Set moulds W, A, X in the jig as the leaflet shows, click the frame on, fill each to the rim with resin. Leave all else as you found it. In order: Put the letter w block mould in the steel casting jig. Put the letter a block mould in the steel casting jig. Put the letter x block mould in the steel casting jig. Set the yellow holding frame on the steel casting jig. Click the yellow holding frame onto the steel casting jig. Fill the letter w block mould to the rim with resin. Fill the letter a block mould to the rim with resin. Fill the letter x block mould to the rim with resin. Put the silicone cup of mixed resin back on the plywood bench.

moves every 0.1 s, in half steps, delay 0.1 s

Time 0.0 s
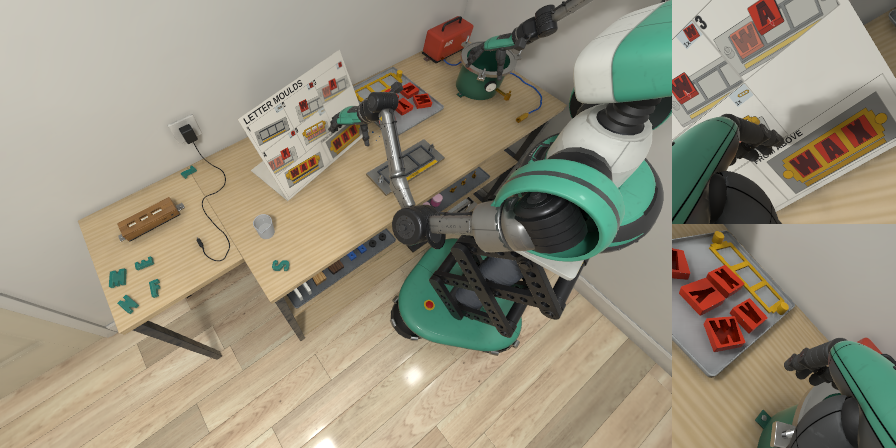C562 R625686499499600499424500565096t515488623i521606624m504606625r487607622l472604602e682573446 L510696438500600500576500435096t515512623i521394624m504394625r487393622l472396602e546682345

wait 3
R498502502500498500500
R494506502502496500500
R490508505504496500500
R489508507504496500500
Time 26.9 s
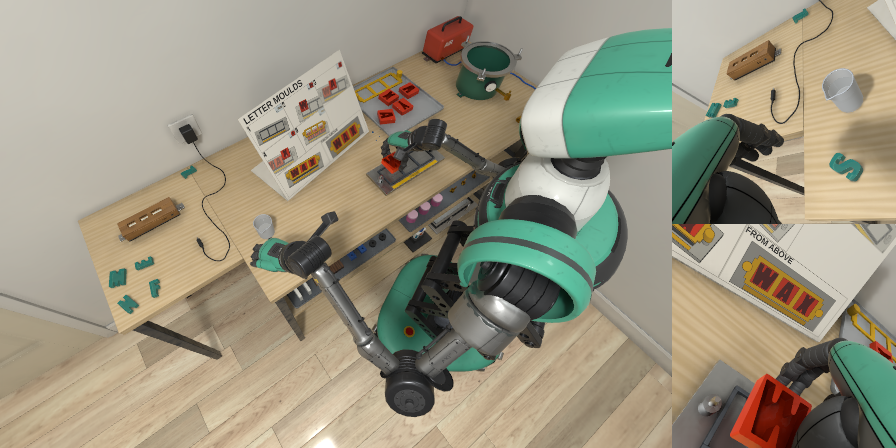C562 R542709419500600500443500582053t515512624i524580625m506579625r490542556l478542551e632703397 L463686322500600500585500448096t515512623i521394624m504394625r487393622l472396602e532683256

R500514498
hold
hold
hold
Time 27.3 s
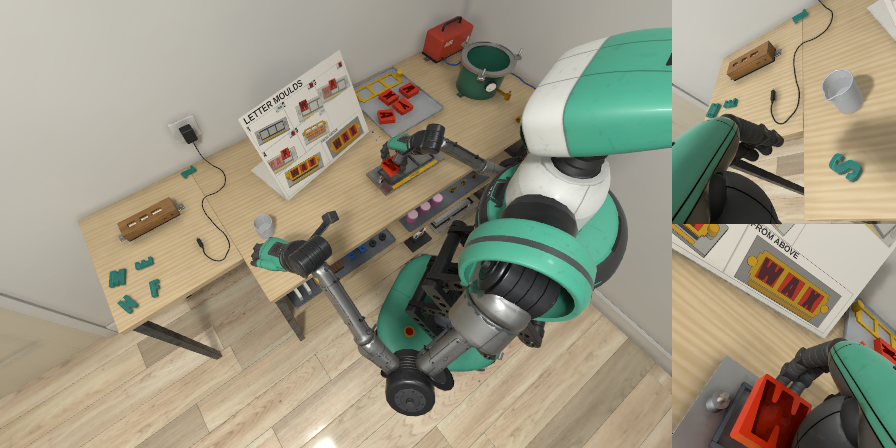C562 R542712419500600500443500582053t515512624i524580625m506579625r490542556l478542551e633703398 L464686323500600500585500448096t515512623i521394624m504394625r487393622l472396602e532683256

hold
R502508504497500506500
R504516506491500511500
R506522505489500515500
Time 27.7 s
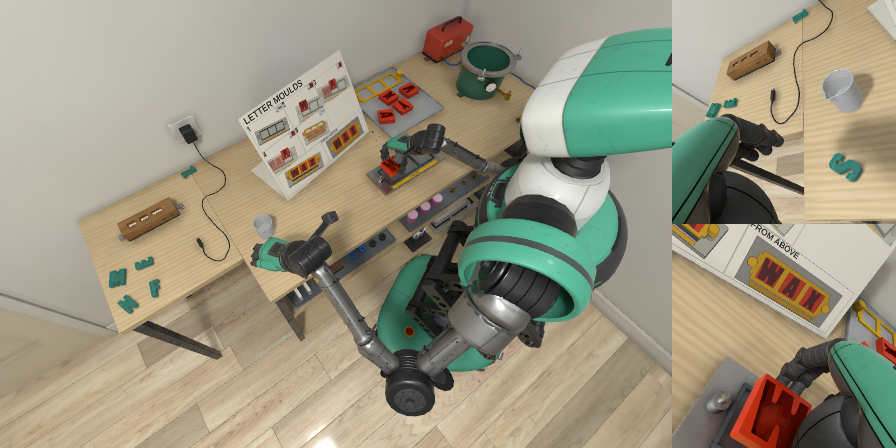C562 R542713419497600498443500582053t515512624i524580625m506579625r490542556l478542551e633703397 L463686323500600500585500448096t515512623i521394624m504394625r487393622l472396602e532683256

R506522505489500517500
R504524504
R502522502496500504500
R500520502
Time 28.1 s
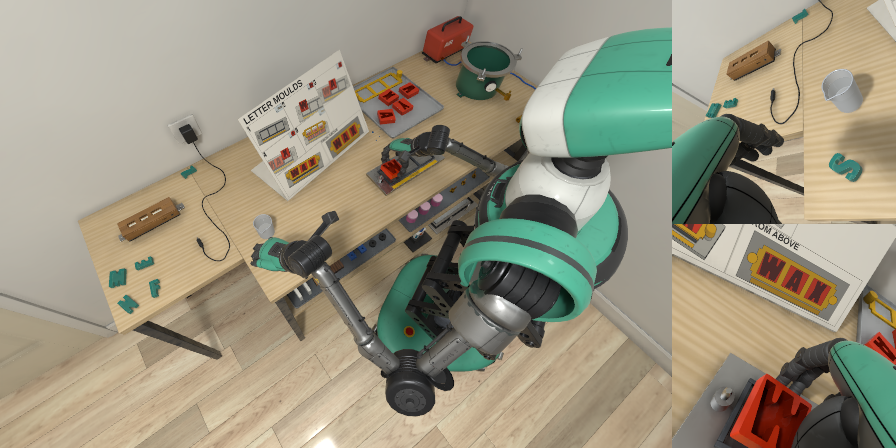C562 R543717420489599492443500582053t515512624i524580625m506579625r490542556l478542551e641702395 L464686323500600500585500448096t515512623i521394624m504394625r487393622l472396602e532683256

R500514500
R500512500
R502510500
R504508502502500498500
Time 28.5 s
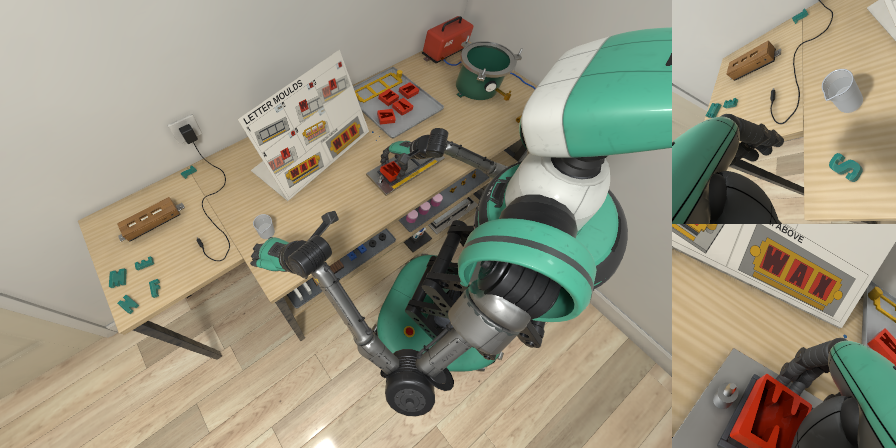C562 R543720420489599492443500582053t515511624i524580626m506579625r490542556l478542551e643702394 L463686323500600500585500448096t515512623i521394624m504394625r487393622l472396602e532683256

R506508503503500494500
R504510502505500490500
R500510500507500485500
R498512498509502485500
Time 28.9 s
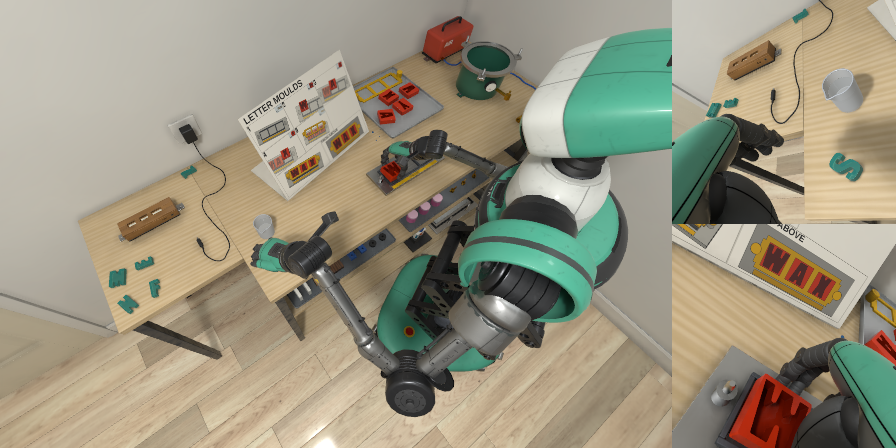C562 R543720420492600496442499582053t516511624i524579626m507579625r490542556l478542551e642702395 L463686322500600500585500448096t515512623i521394624m504394625r487393622l472396602e532683256

R498512498507502485500t500511499i499496499m500496500r500501500
R500512498503500490500t500504500i500499500m500499500
Rt500499500i500501500m500501500r500499500
Rt500499500i500502500m500502500r500499500
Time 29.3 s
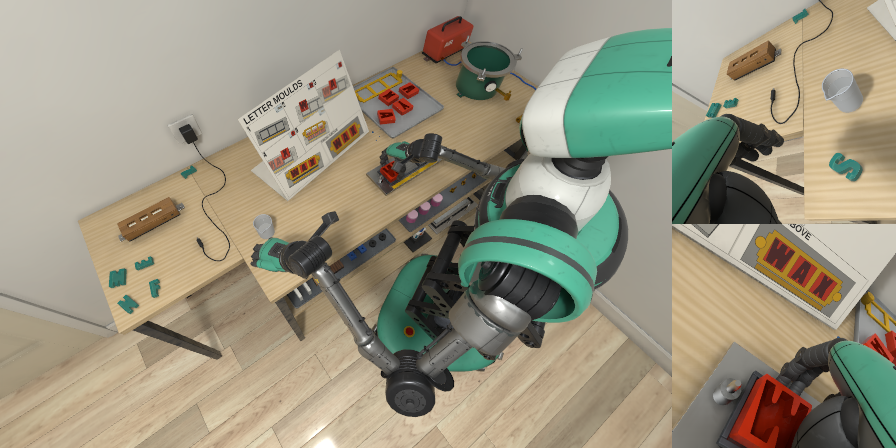C562 R543721420499600501443499582053t516510624i524580625m507579624r490543556l478542551e638703396 L464686323500600500585500448096t515512623i521394624m504394625r487393622l472396602e532683256

Rt500499500i500503500m500503501
Rt500498500i500503500m500503501
Rt500496500i500508500m500508501r500500501l500499501
Rt500491500i500514500m500514502r500498503l500499503
Rt500491500i500516500m500517502r500499506l501498506
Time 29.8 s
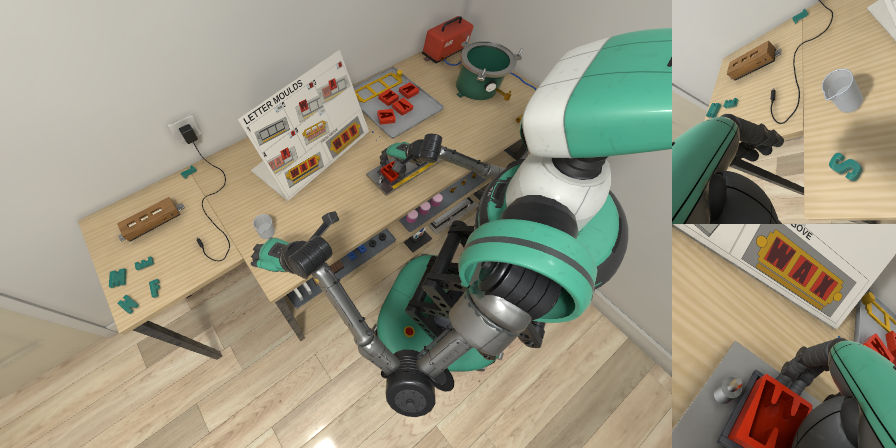C562 R543721420499600501443499582059t515507624i524581625m507580624r490542556l478541551e638703396 L464686322500600500585500448096t515512623i521394624m504394625r487393622l472396602e532683256

Rt500495500i500508500m499518502r500499504l500500504
Rt500501500i500499500m499509500r500500503l500500502
Rm500499500r500500502l500500502
Rm500497500
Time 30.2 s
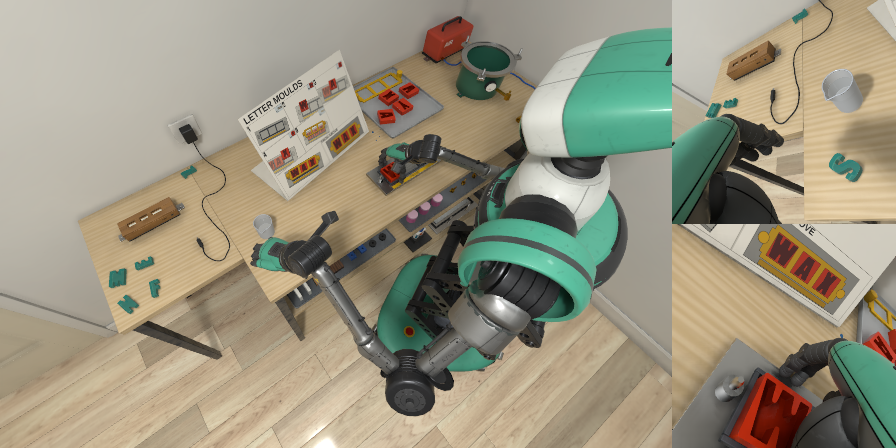C562 R543722420500600500443500582081t515499624i524595625m506596625r490540561l478540556e638703396 L463686323500600500585500448096t515512623i521394624m504394625r487393622l472396602e532683256

Rm500496500r500500502
Rm500496500r500500502l500500502
Rm500496500r500500502
Rr500500502
Rl501500501
Rr500500501
Rl501499501
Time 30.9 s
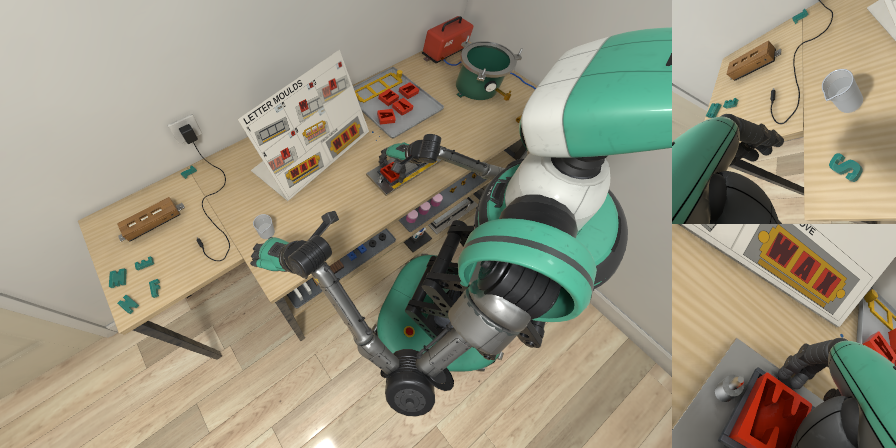C562 R543722420500600500443500582075t515501624i524592625m506592625r490540566l479540559e638703396 L463686323500600500585500448096t515512623i521394624m504394625r487393622l472396602e532683256

R500486502t500502500i500499500
R500464502t500507500i500496500m500497500r500500499l500500499
R500444522500490500500t500511501i500494501m500495500r500500497l500500497
R501436556500474500500t500514500i500492500m500493499l501500497
R502450592500458500500t500498500i500499500m500499500r500500501l500500501
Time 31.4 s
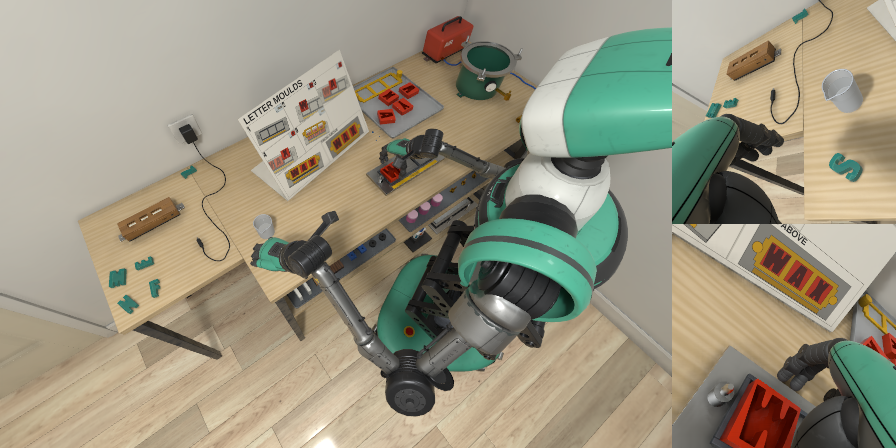C562 R543716421500600500441500581066t515507625i524589625m506589625r490540565l479539559e636703397 L463686323500600500585500448096t515512623i521394624m504394625r487393622l472396602e532683256

R502472614498448500500m500502500l500500502
R502490624498444500500
R503496628498442500500i500502500
R503496628500442502500
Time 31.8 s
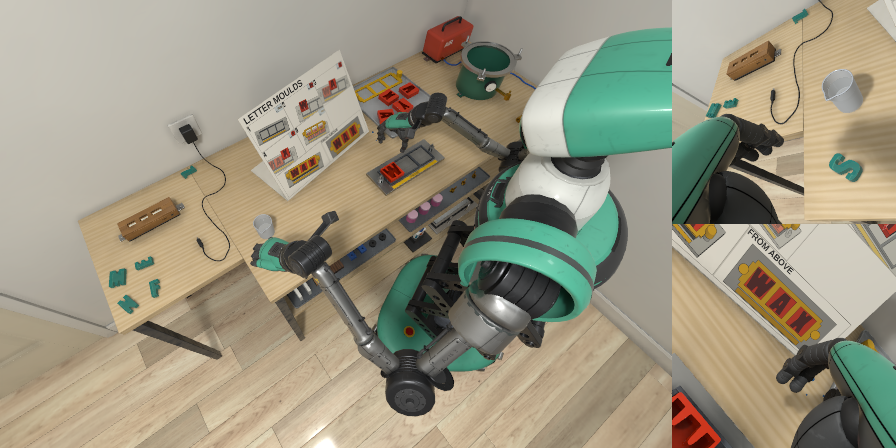C562 R543709442501600500418501557066t515506625i524587625m506588625r490540566l479539559e637698412 L464686323500600500585500448096t515512623i521394624m504394625r487393622l472396602e532683256

R503494628500442502500
R505496628500442502500
R505496628498442502500
R504504616498448502500
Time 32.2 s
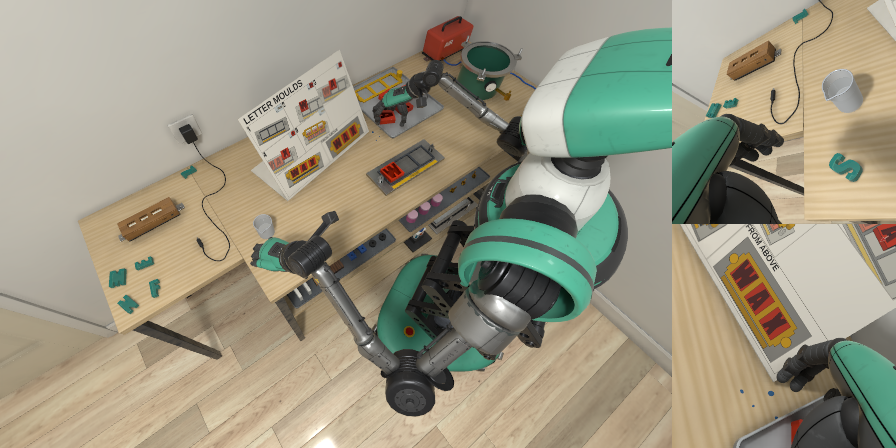C562 R543709467501600500402501519068t515505625i524588625m506588625r490540566l479539559e636689429 L464686323500600500585500448096t515512623i521394624m504394625r487393622l472396602e532683256

R502514596500456502500
R503526562500470500500
R503528530
R501524508502496500500
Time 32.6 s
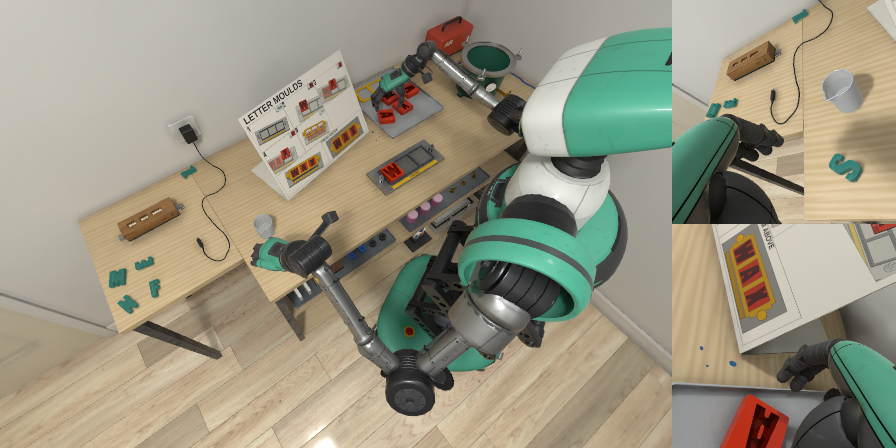C562 R544711487500600499401500488068t515505625i524588625m506588625r490540566l479539559e628680439 L463686323500600500585500448096t515512623i521394624m504394625r487393622l472396602e532683256

hold
R502504500
hold
R500500500
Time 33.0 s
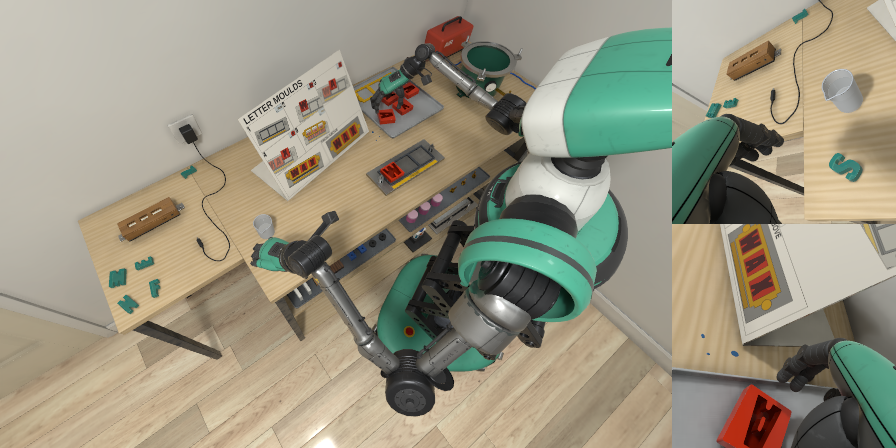C562 R544714488501600500401501486068t515505625i524588625m506588625r490540566l479539559e627680439 L464686323500600500585500448096t515512623i521394624m504394625r487393622l472396602e532683256

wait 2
R500508500
R500518500
R500526500498502502500
R500528500
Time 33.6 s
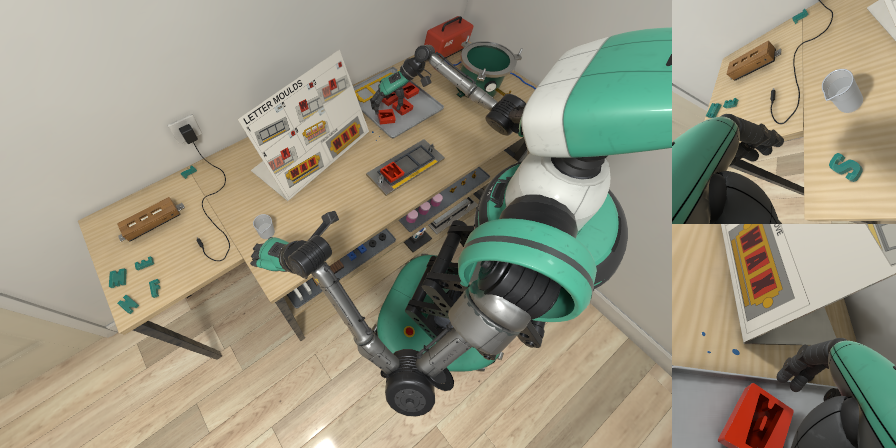C562 R544716488501600500401501486068t515505625i524588625m506588625r490540566l479539559e627681439 L463686323500600500585500448096t515512623i521394624m504394625r487393622l472396602e532683256

R500528500
R500524500
R500518500
R500514500
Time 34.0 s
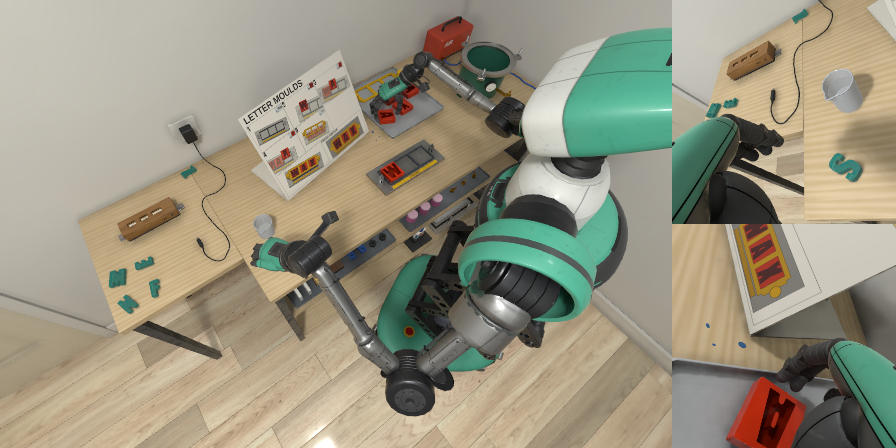C562 R544721488500600499401499487068t515505625i524588625m506588625r490540566l479539559e627682438 L463686323500600500585500448096t515512623i521394624m504394625r487393622l472396602e532683256

hold
hold
hold
Rt500505500i500495500m500495500
Rt500510500i500490500
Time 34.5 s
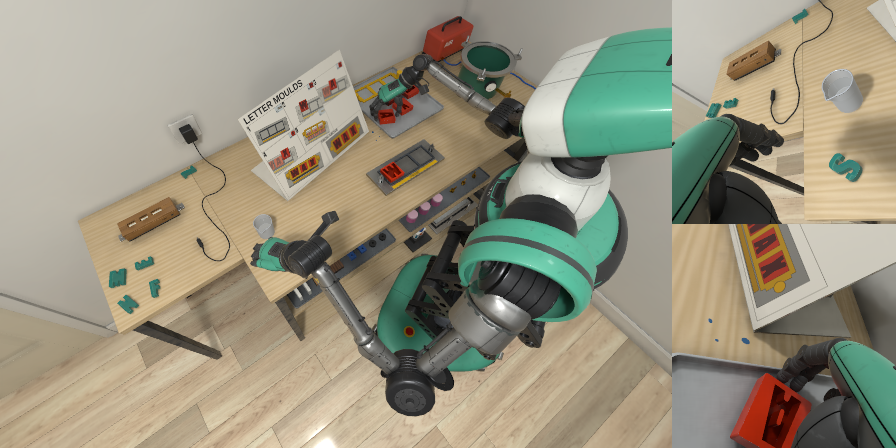C562 R544723488499600499401499487067t515505625i524588625m506588625r490540566l479539559e627682437 L464686323500600500585500448096t515512623i521394624m504394625r487393622l472396602e532683256

Rt500505500i500495500m500495500
Rt500499500i500495500m500495500
Ri500501500m500495500
Rt500501500i500499500m500500501
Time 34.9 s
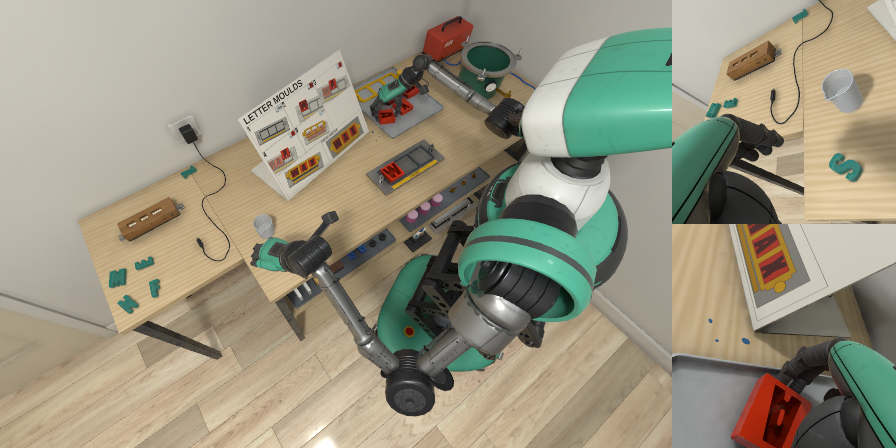C562 R544723488500600499401499487058t515510625i524582626m506583625r490540566l479539559e627682437 L463686323500600500585500448096t515512623i521394624m504394625r487393622l472396602e532683256

Rt500508500i500499500m500501500r500500499
Rt500514499i500495499m500498499r500500497l500500497
Rt500514499i499494500m500494499l501500497
Rt501511499i499493500m500493499r500500497
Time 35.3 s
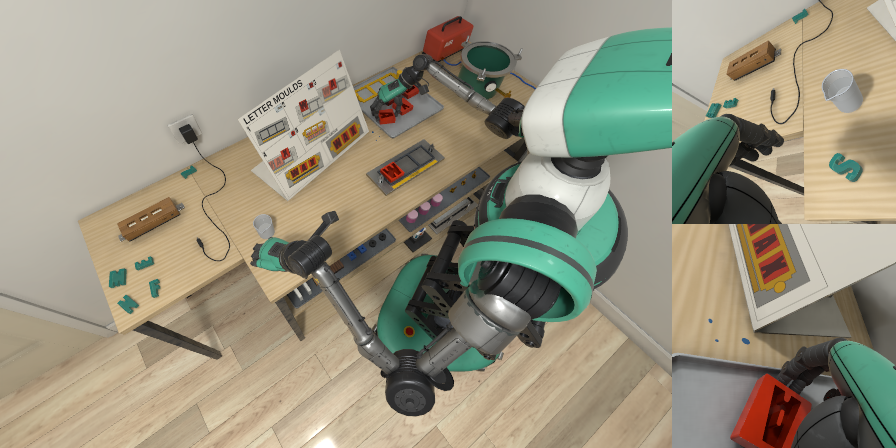C562 R544723488500600499401499487056t515511625i524582625m506583625r490540565l478539559e627682437 L463686323500600500585500448096t515512623i521394624m504394625r487393622l472396602e532683256

Rt501512499i499491500m500491499r500500497l501501498
Rl501501498
Rt501513499i500492499r500500497l500500498
Rm500493499r500500497l500500498
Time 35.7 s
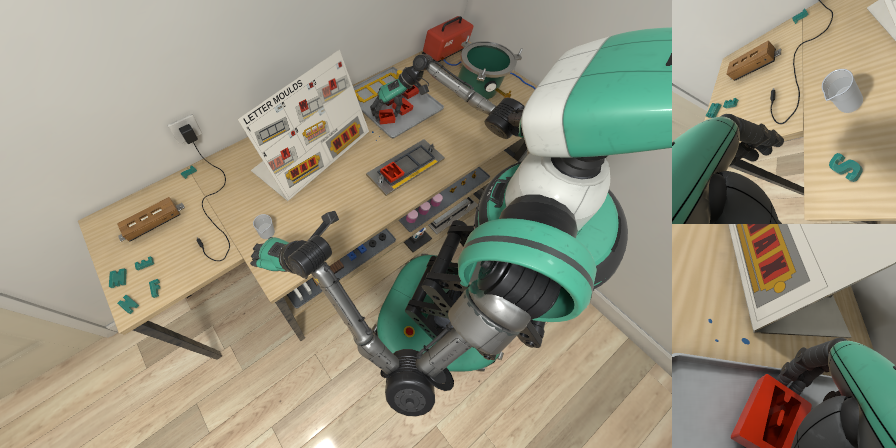C562 R544723488500600499401499487054t515511625i523581626m506581625r490540561l479540555e627682437 L463686323500600500585500448096t515512623i521394624m504394625r487393622l472396602e532683256

hold
Rr500501497l500501498
hold
R500496500
R500474500r500501499l500501499
R500450496500496500500
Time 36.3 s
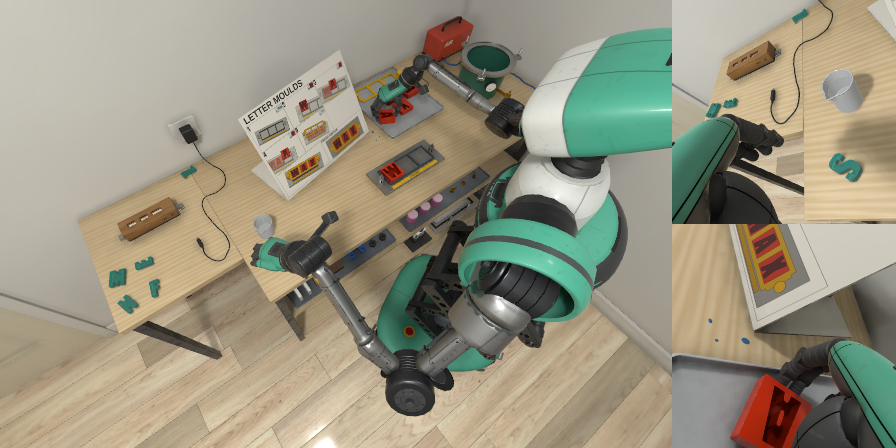C562 R544723488500600499401500487054t515511625i524580625m507581625r490541557l478541552e627682437 L463686323500600500585500448096t515512623i521394624m504394625r487393622l472396602e532683256

R504436476500476500500
R510440451500452500500r499501499
R516460432500434500500
R518482424498424500500
